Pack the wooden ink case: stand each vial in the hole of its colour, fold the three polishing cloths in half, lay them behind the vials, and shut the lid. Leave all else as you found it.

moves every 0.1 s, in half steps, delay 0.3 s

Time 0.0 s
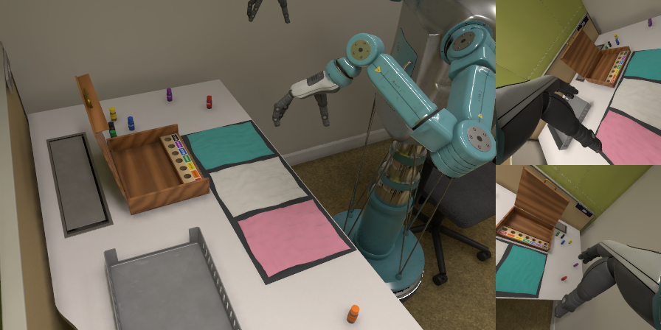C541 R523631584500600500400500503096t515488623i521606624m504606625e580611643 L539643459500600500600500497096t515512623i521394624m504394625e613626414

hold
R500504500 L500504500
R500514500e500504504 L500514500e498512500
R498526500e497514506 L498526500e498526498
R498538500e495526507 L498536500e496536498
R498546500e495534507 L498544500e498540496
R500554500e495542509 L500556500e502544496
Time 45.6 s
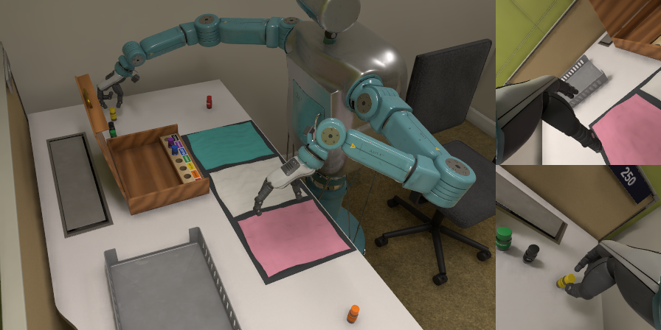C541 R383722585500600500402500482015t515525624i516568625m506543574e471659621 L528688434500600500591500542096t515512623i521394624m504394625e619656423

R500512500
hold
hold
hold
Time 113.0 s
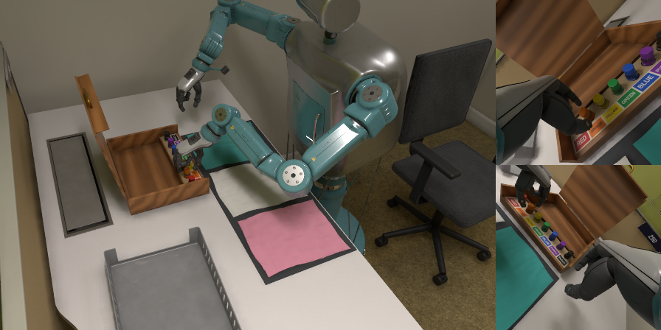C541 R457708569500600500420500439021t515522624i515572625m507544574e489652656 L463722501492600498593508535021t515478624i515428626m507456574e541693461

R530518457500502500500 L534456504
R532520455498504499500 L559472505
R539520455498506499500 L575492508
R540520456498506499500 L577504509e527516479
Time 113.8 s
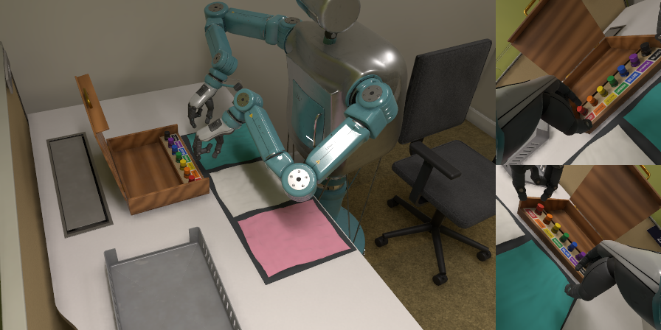C541 R471716551500600498417499444021t515522624i515572625m507544574e477656638 L482711504492600499594508534021t515478624i515428626m507456574e545694456

R526512475498506499500e485508458 L541528502506498495500
R521510479498506499500 L533524502504498495500
R517508484 L525518501503500497500
R512506489 L518514501503500497500
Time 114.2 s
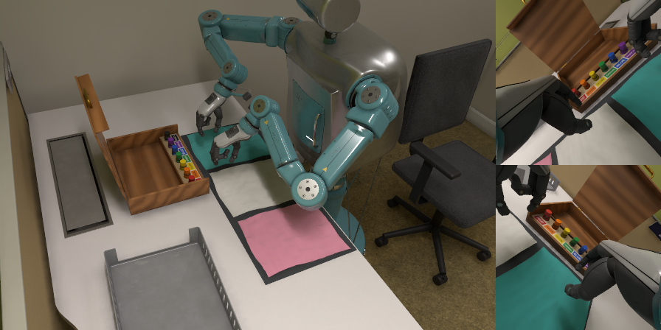C541 R477718545501600495414498449021t515522624i515572625m507544574e474659630 L492716504494600502593505536021t515478624i515428626m507456574e551698454

R506502493500502500500
L502502501
R500500500
hold
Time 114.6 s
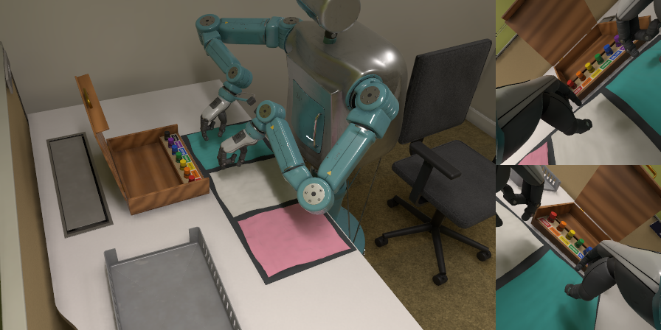C541 R481720542501600495413498451021t515522624i515572625m507544574e472661623 L497720505496600504593502536021t515478624i515428626m507456574e556701453

hold
Lt500504501i500495501m499500504
Lt500514502i501486502m499499520
Lt500525501i502477501m498478542
Lt500526498i503477498m498445544
Lt500520496i505481496m499447528
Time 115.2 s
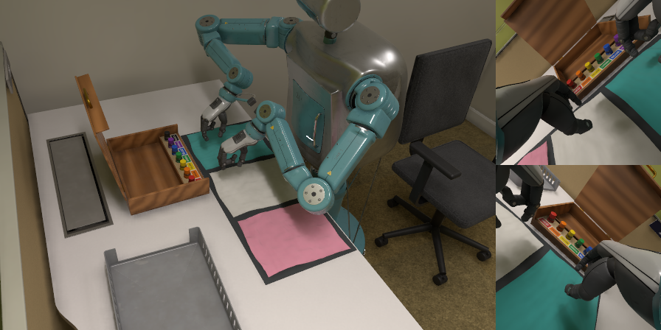C541 R481720542501600495413498451021t515522624i515572625m507544574e472661623 L497720505496600504593502536025t515481625i515424626m506457577e556701453

Lt500511497m500464507
Lm500482500
hold
Li500496499
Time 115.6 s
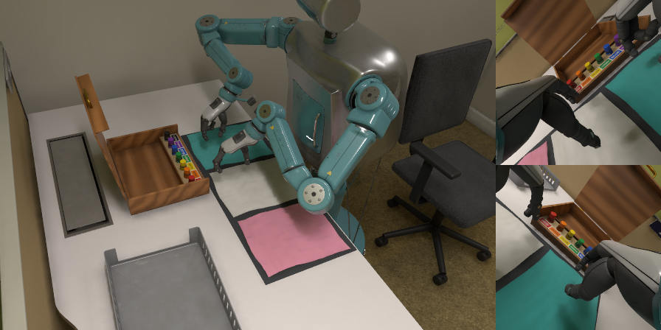C541 R481720542501600495413498451021t515522624i515572625m507544574e472661623 L497720505496600504593502536091t515509624i520400626m504406626e556701453

hold
Rt500496501i500505501m499500504
Rt500486502i501516502m499501520
Rt500475501i501525500m498522542
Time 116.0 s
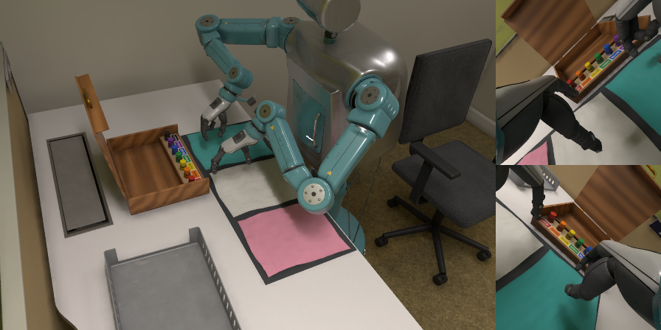C541 R481720542501600495413498451021t515522624i515572625m507544574e472661623 L497720505496600504593502536096t515512623i521396625m504394625e556701453

Rt500472498i505525498m498555544
Rt500479497i505515498m499553528
Ri504508498m500536508
Rt500496499m500518500
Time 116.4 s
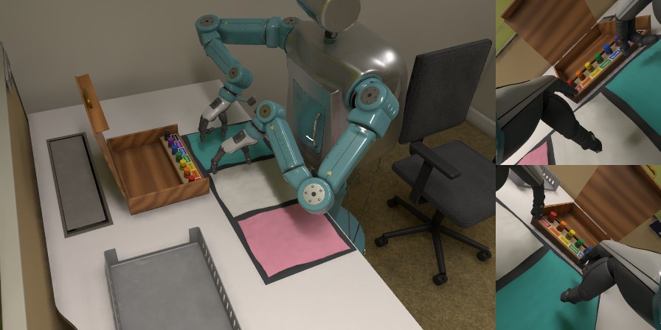C541 R481720542501600495413498451055t515503626i516593627m505554608e472661623 L497720505496600504593502536096t515512623i521394624m504394625e556701453

hold
Ri500501500
hold
B497493500
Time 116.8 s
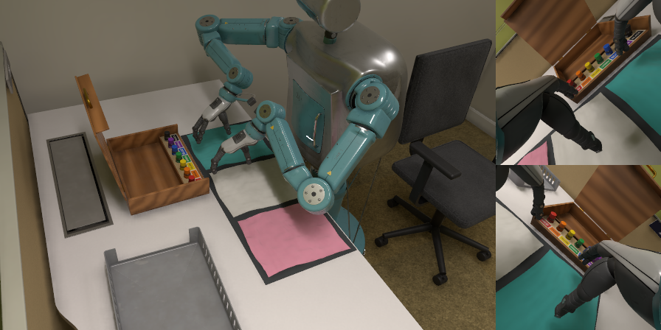C541 R481720542501600495413498451096t515488623i521605624m504604625e472661623 L497720505496600504593502536096t515512623i521394624m504394625e556701453

B491479501
R501500504 B484465502
B480456502
B480454502
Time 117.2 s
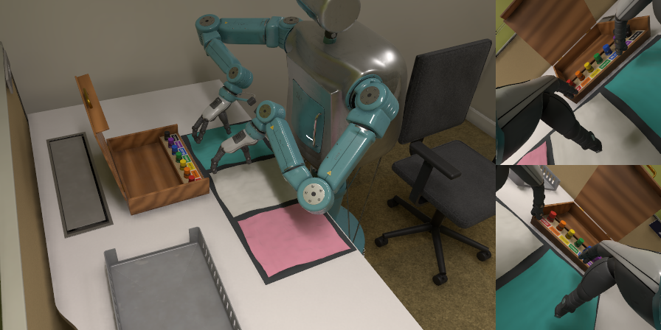C541 R481720544501600495413498451096t515488623i521606624m504606625e472661624 L497720506496600505593502536096t515512623i521394624m504394625e556701454

B483460502
B488473501
B495488500
hold
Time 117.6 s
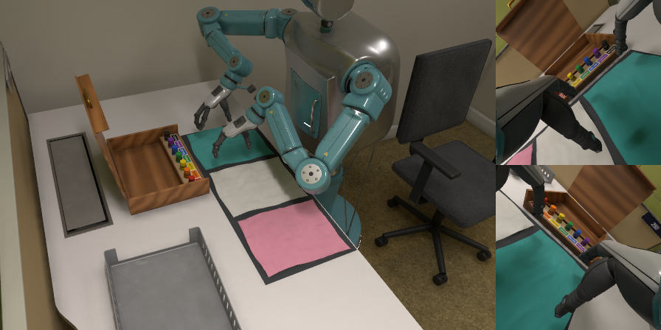C541 R480720564501600495413498451096t515488623i521606624m504606625e471661643 L497720527496600504593502537096t515512623i521394624m504394625e556701472

hold
hold
hold
hold
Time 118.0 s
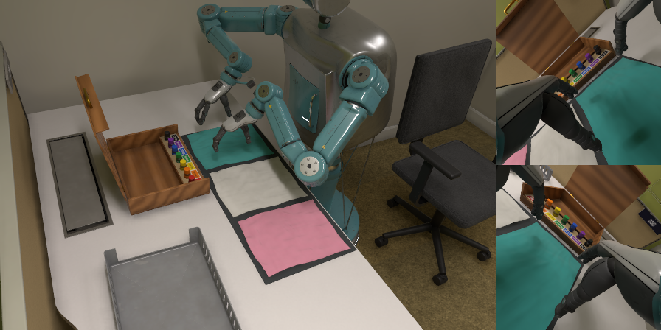C541 R480720569501600495413498451096t515488623i521606624m504606625e471662651 L497720532496600504593502537096t515512623i521394624m504394625e556701481

hold
hold
hold
hold
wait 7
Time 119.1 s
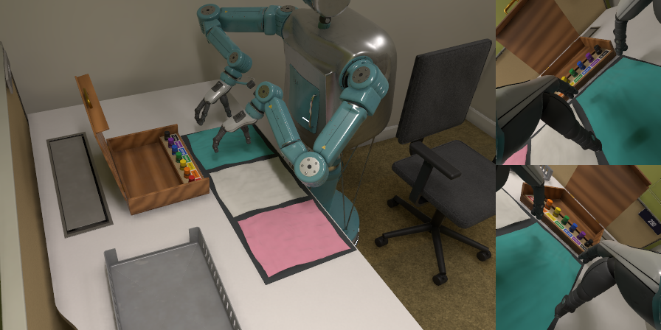C541 R480720569501600495413498451096t515488623i521606624m504606625e471662650 L497720532496600504593502537096t515512623i521394624m504394625e556701480

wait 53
R504506501t500505501i500495501m500494500 L503506503t500489502i500509501m500506500
R507510504t500511501i500489501m500488500 L506510506t500483502i500514501m500511500
R511514505t500512501i500487501m500488500 L508512509t500484501i500514500m500512500
R511514505t500513500i500489500m500488500 L508514509498500499500t500489500i500512500m500512500
R509514505502500501500t500512500i500489500m500488500 L506514508t500489500i500513500m500512500
R509514505t500512500i500489500m500488500 L506514506t500494500i500511500m500512500
R510514503t500511500i500489500m500489500 L506512506t500495500i500505500m500511500
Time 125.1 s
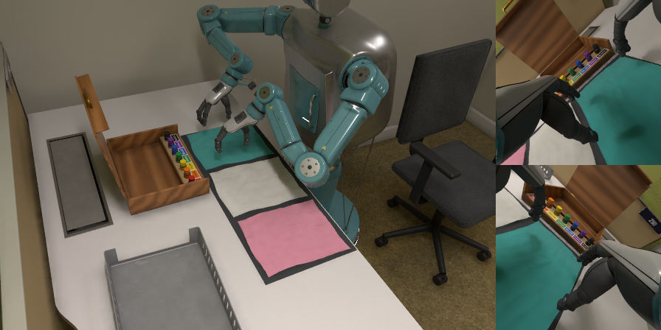C541 R481722570501600495413498451082t515498624i521594626m504596625e471663650 L498722533496600504593502537076t515497625i521408625m504404625e557702481

R510514503t500504500i500499500m500499500 L508514507t500497500i500503500m500505500
R509514505t500499500i500499500m500499500 L508514507498502499500t500497500m500504500
R507514504t500498500i500499500 L506514506t500497500
R505514504t500504500i500495500m500497500 L505516506i500502500
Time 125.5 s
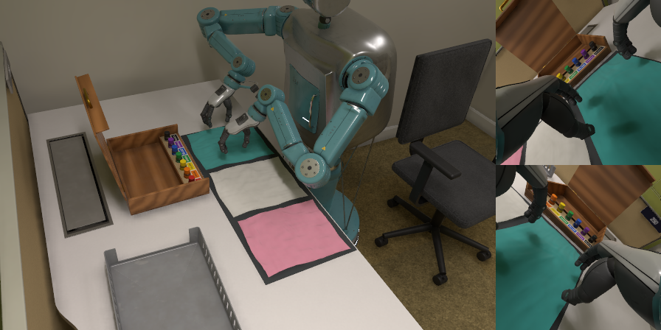C541 R484725571501600496413498451054t515512624i521581626m504581625e471665650 L500725534497600504593502537053t515488625i521421625m504419625e557703482

R506516502502500501500t500502500i500498500m500498500 L503516503i500501500
R504518501t500502500i500498500 L502516501t500497500i500502500m500502500
R502516501t500507499i500496499m500497499 L502516501t500499500i500499500m500501500
R500516500t500501500i500499500m500499500 L499518502
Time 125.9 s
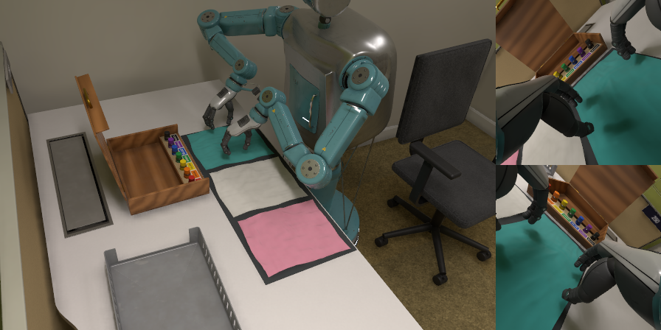C541 R485728572500600496413498451051t515513624i521578626m504580625e472667650 L501728536497600503593502536047t515485625i521423625m504422625e559705483

R500516500i500501500m500499500 L500516500m500499500
R500510500t500498500 L500510500
hold
hold
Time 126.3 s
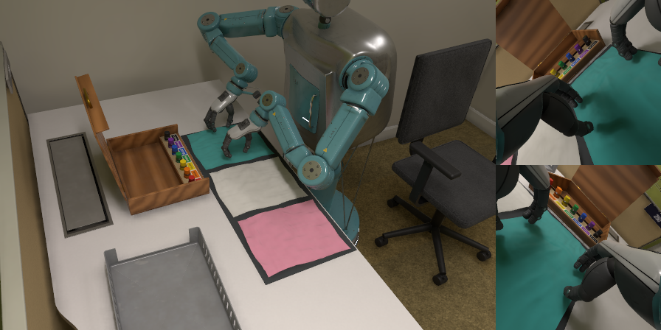C541 R486732572500600497413498451044t515518624i521575625m504578625e472670649 L501732536497600503593502536045t515483625i521423625m504423625e561706483

hold
R500502500
L500504500
R500504500 L500506500
R500506500 L500506500
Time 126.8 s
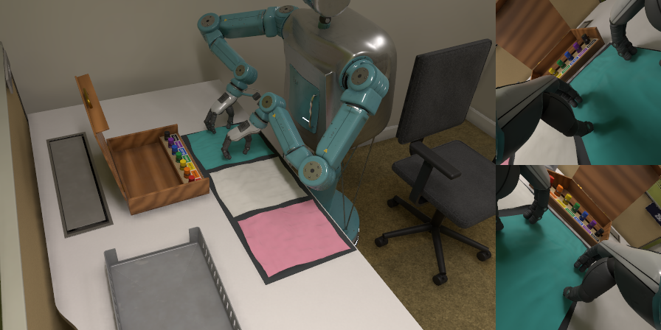C541 R486733572500600496413498451046t515516624i521577626m504577625e472670649 L501733536497600503593502536046t515483625i521422625m504423625e561706483

R500506500 L500506500
R500504500 L500506500
R500504500 L500506500
R500506500 L498506499
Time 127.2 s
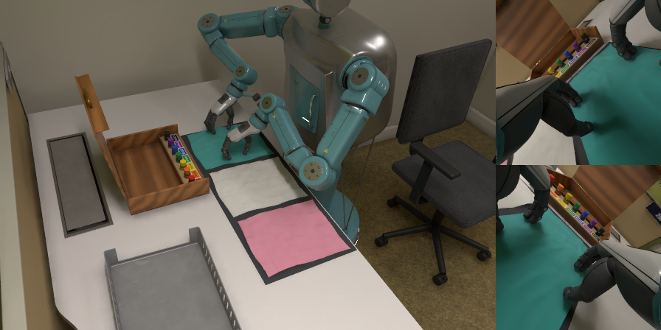C541 R486734572500600496413499451046t515516624i521577626m504577625e472670649 L501734536497600503593502536046t515483625i521422625m504423625e561707483

R500506500 L500508500
R498506499 L500508500
hold
R500506500
